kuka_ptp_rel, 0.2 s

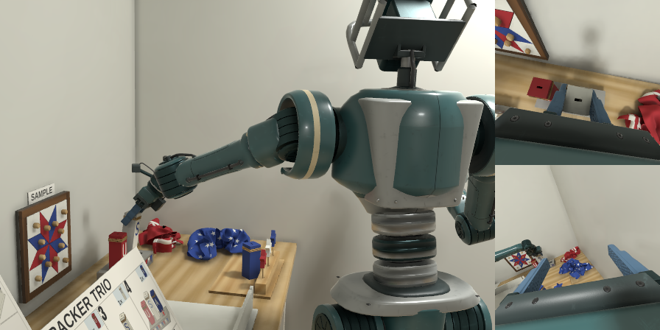R joints 26 19 2 101 80 -62 142, 573 -163 366, 61 79 -7, 78 -62 -10, 110. L joints 54 48 -54 64 -154 82 79, 568 550 160, 18 62 -76, 92 -38 -9, 38. Torso joints 494. Base. Camera -960 571 582, 96 -23 -17, -23 -97 3

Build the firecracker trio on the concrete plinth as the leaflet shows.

R: PTP_REL {A1 0.09, A2 0.03, A3 -0.02, A4 0.06, A5 -0.04, A6 -0.03, A7 0.15}
L: PTP_REL {A1 -0.52, A2 1.37, A3 0.39, A4 0.57, A5 2.07, A6 -1.54, A7 0.17}
L: GRIP(28.8)
SET_torso({t1 -0.8})
